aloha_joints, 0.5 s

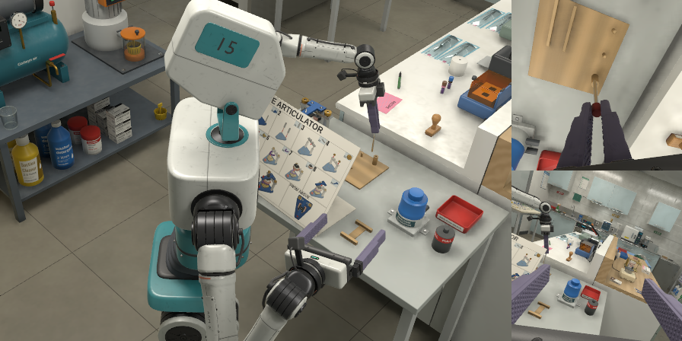R joints 4 39 54 136 -63 81 -28, 341 -254 1247, 59 80 -7, 79 -56 23, 128. L joints 111 66 -115 76 103 -70 -11, 557 470 994, 28 -10 -96, 30 95 -1, 12. Torso joints 389. Base. Camera 67 -1227 2218, 5 77 -64, 100 -2 5
[1.937, 1.154, -2.011, 1.327, 1.803, -1.214, -0.185, 0.10, 0.077, 0.686, 0.946, 2.376, -1.097, 1.422, -0.492, 1.00, 0.389, 0.000, 0.000, 0.000]

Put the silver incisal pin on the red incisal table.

[2.088, 1.443, -1.901, 1.479, 1.786, -1.511, -0.445, 0.00, 0.077, 0.685, 0.946, 2.376, -1.097, 1.422, -0.492, 1.00, 0.389, 0.000, 0.000, 0.000]
